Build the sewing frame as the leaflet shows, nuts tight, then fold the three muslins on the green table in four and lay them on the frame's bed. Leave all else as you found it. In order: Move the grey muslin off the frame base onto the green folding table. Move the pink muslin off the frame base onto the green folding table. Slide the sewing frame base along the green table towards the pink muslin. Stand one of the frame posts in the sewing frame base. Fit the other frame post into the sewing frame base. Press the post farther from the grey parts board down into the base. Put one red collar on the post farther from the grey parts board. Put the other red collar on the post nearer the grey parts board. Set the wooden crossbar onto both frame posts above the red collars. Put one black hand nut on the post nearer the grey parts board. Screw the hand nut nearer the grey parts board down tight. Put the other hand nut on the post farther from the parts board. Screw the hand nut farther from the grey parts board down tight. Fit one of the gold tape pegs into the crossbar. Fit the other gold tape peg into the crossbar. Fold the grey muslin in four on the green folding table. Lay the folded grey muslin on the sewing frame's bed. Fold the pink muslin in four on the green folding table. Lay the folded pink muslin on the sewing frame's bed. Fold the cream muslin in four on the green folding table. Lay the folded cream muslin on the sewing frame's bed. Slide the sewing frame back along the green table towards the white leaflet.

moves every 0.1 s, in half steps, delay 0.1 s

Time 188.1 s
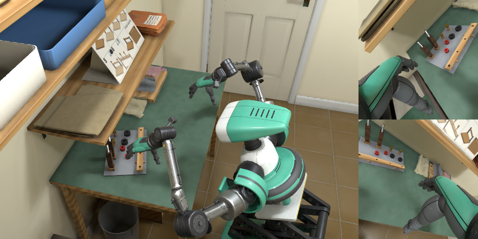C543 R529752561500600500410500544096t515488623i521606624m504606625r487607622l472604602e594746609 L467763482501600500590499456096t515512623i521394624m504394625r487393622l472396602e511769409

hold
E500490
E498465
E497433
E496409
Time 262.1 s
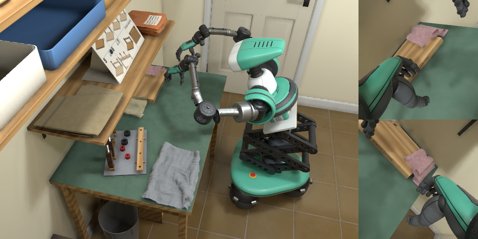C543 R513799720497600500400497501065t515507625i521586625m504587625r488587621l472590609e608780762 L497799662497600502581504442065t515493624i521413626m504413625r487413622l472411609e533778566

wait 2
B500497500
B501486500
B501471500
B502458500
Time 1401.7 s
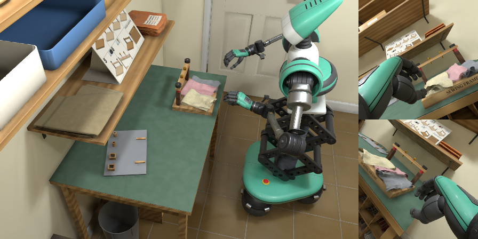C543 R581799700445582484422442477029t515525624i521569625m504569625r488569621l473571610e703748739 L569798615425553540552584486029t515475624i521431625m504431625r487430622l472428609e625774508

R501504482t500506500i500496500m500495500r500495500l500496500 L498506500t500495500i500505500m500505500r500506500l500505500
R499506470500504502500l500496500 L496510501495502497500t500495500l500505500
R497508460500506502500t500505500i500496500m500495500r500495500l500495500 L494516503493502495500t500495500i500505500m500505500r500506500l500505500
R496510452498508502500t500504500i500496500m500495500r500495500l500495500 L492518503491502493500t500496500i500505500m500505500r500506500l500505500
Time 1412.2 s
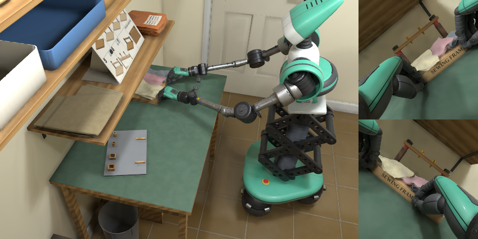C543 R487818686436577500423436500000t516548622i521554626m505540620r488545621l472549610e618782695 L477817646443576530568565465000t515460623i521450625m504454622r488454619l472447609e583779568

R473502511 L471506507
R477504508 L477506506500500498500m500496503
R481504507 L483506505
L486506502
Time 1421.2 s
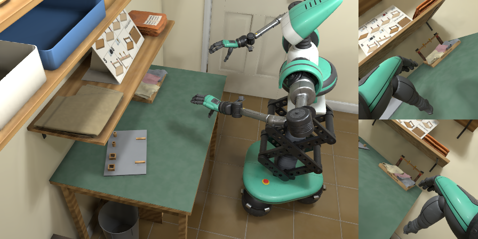C543 R564786710441581492420441490096t515488623i521605624m503607626r487607622l472604602e683729747 L531787587453581535565559452096t515512623i521394624m504393625r488393622l472396603e621731498

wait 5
R500500500
hold
hold
R502500500
hold
hold
hold
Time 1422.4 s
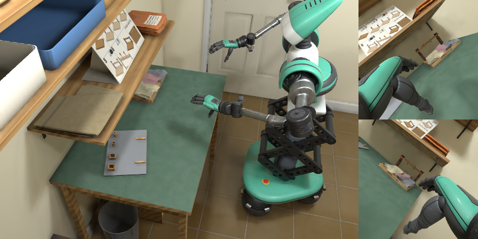C543 R564787710441581492420441490096t515488623i521605624m503607626r487607622l472604602e683729747 L531787587453581535565559452096t515512623i521394624m504393625r488393622l472396603e621731498

hold
hold
hold
hold
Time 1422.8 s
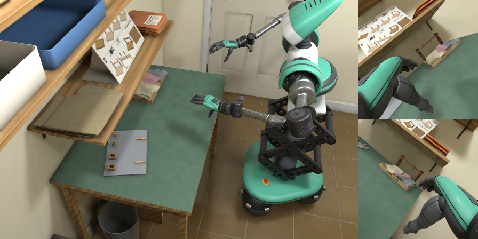C543 R564787710441581492420441490096t515488623i521605624m503607626r487607622l472604602e683729747 L531787587453581535565559452096t515512623i521394624m504393625r488393622l472396603e621731498

hold
hold
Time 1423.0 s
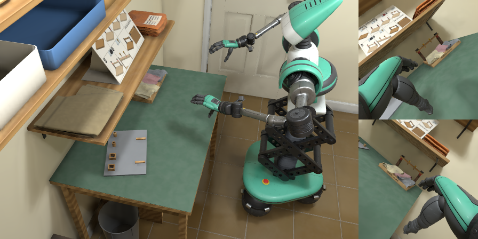C543 R564787710441581492420441490096t515488623i521605624m503607626r487607622l472604602e683729747 L531787587453581535565559452096t515512623i521394624m504393625r488393622l472396603e621731498

hold
hold
hold
hold
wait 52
done
